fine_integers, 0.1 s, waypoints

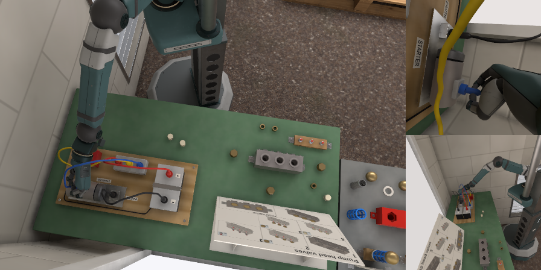R 532 617 113, 77 15 -62, -17 99 3, 0, tips 15 35 106, 19 55 108, 6 46 62. Base. Camera 127 849 1174, -7 -29 -96, -97 23 1
53201,61661,11337,-1762,22377,1220,41,1480,3490,10570,1874,5492,10847,648,4571,6216,0,0,0

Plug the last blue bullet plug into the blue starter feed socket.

53255,61468,11410,-1845,22379,1158,0,1974,5508,9308,2378,3180,9158,648,4513,6149,-2,0,6
